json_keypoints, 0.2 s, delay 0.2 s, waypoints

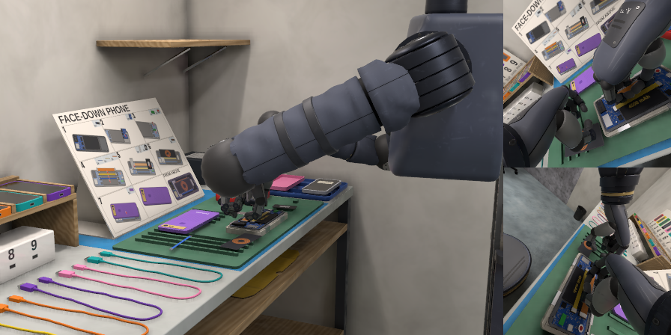R 436 -188 884, 1 7 -100, 14 99 7, 0, tips 17 40 106, 20 51 108, 7 44 68, -10 42 60, -21 41 54. L 449 -89 893, 4 0 -100, -99 10 -4, 7, tips 17 -31 106, 18 -63 108, 6 -43 74, -10 -40 66, -21 -39 60. Base. Camera 54 1215 1291, 27 -94 -20, -96 -27 0
{"right": {"points": [434.8, -196.4, 1004.1, 434.7, -197.7, 883.7, 437.4, -177.9, 885.1], "thumb": [17.5, 39.9, 106.2], "index": [19.7, 51.4, 107.9], "middle": [6.6, 43.9, 67.9], "ring": [-9.8, 41.6, 60.1], "little": [-21.2, 40.5, 54.4]}, "left": {"points": [444.4, -88.7, 1012.7, 435.9, -87.7, 892.3, 462.6, -90.5, 893.3], "thumb": [17.5, -31.3, 106.1], "index": [17.7, -62.9, 108.1], "middle": [6.1, -43.4, 73.7], "ring": [-10.2, -40.3, 65.5], "little": [-21.2, -38.8, 59.5]}, "base": [0.0, 0.0, 0.000]}

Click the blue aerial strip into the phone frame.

{"right": {"points": [435.3, -196.4, 1001.9, 434.7, -197.8, 881.5, 437.6, -178.0, 883.0], "thumb": [18.1, 41.9, 105.2], "index": [19.8, 50.0, 106.9], "middle": [6.6, 44.0, 67.5], "ring": [-9.9, 41.6, 59.4], "little": [-21.5, 40.6, 53.8]}, "left": {"points": [444.4, -88.7, 1012.4, 435.9, -87.8, 892.0, 462.4, -90.5, 893.1], "index": [17.7, -62.6, 108.0], "middle": [6.3, -43.9, 72.8], "ring": [-10.3, -40.3, 65.4], "little": [-21.1, -39.1, 59.1]}}
